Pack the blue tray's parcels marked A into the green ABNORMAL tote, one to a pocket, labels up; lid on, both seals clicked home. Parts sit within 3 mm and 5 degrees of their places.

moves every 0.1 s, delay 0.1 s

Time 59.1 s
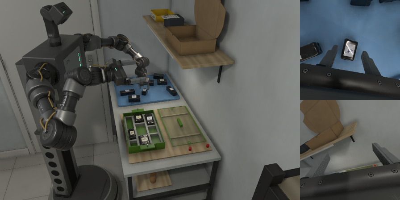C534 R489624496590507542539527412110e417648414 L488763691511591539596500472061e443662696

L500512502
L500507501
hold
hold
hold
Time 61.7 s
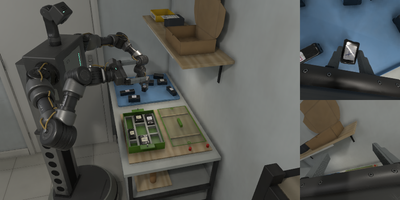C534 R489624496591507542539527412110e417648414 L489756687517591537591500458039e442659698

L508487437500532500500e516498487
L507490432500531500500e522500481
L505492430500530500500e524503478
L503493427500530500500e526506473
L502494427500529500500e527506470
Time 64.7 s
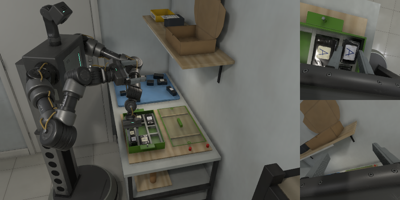C534 R489624496591507542539527412110e417648414 L474758526508591460402500481039e473673612

hold
L500501501
L500503502
L500505502
L500505501
L500505500
L500506500
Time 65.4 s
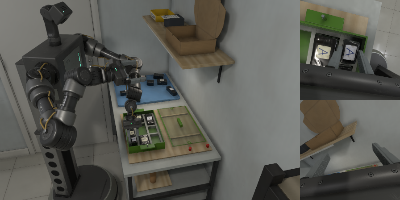C534 R489624496591507542539527412110e417648414 L475760527508591460402500480039e473674613

L500506500
L500506500
L500505500
L500505500
L500505500
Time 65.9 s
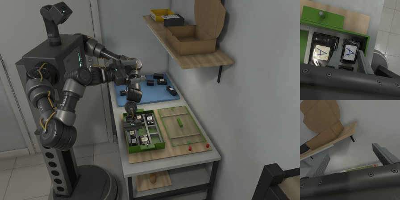C534 R489624496591507542539527412110e417648414 L475763527508591460402500480039e472676612

L499506500
L499506500
L500505500
L500503501
L500502501
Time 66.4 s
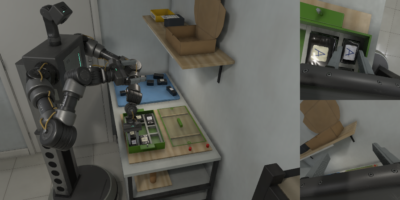C534 R489624496591507542539527412110e417648414 L475766526508591460402500480039e471678612

hold
L500500500
hold
hold
hold
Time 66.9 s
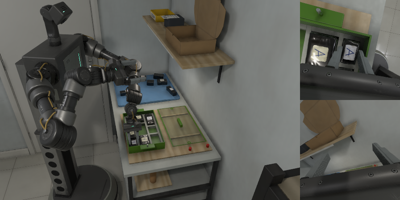C534 R489624496590507542539527412110e417648414 L475766526508591460402500480039e471678612

hold
hold
L500500501500500500510
L500500501500500500505
hold
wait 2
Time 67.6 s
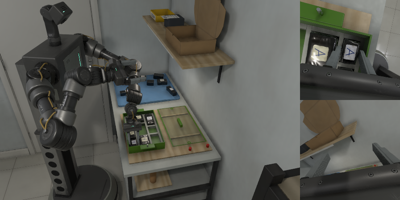C534 R489624496590507542539527412110e417648414 L475766527508591460402500480044e471678612

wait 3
L500496500
L500490501
L499482506500497500500
L498476515500494500513
L497474530500491500500
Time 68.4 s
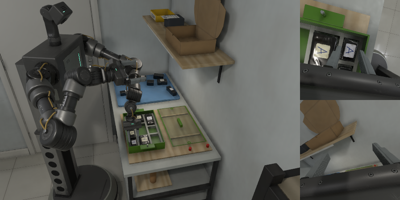C534 R489624496590507542539527412110e417648414 L474761528509591460402500478044e472676613

L495476544500489500519
L492482557500487500500
L491488565500486500506
L491493569500487500500
L490494571501487500504
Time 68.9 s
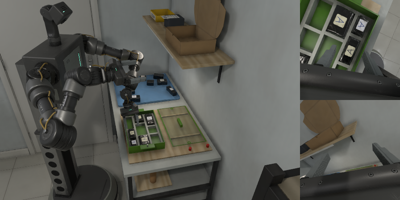C534 R489624496590507542539527412110e417649414 L471751553518591462409500458068e474671635

L490496571501488500500e485492564
L490497570500488501504
L490498570500489501500
L490498571500489500504
L490498570500489500500
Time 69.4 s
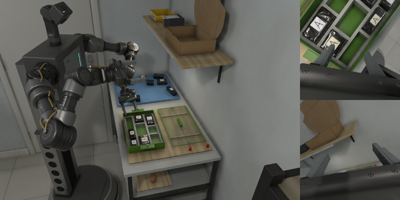C534 R489624496590507542539527412110e417649414 L466749589525591467420500440080e464668668

L490499570500489500504
L490499570500489500500e443481561
L490499570500489500500
L490499569500489500500
L489501570500490500500
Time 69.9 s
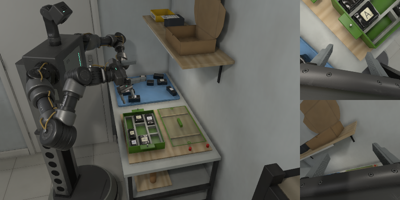C534 R489624496590507542539527412110e417649414 L461748624531591472433500426084e437661701

L490501570500490500500
L491501570500489500503
L491501570500489500500
L491501569500489500500
L490502570501489500500
